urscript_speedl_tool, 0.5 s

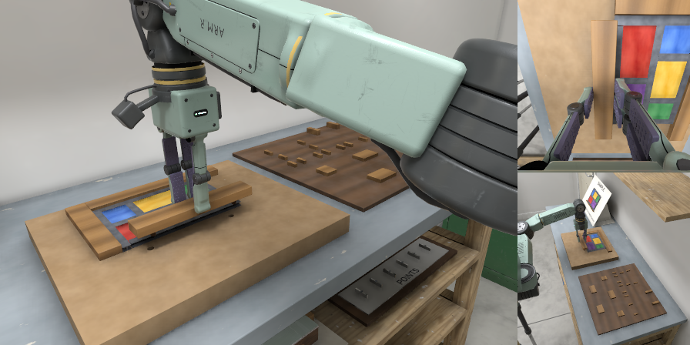R -97 225 469, 1 100 0, -63 0 78, 29. Base. Camera 313, -1 39 92, 100 3 0

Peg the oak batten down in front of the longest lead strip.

speedl(in_tool([0.011, -0.003, 0.019, 0.00, 0.00, -0.02]), a=5)
rq_move(214)
set_base([0.000, 0.000, 0.000])
